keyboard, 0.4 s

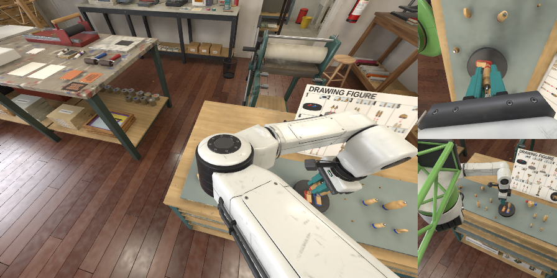R 355 473 169, 0 100 0, -4 0 100, 17. Base. Camera 1422, 0 79 62, 100 0 0

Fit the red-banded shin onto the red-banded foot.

> d8 f5 s1 x17
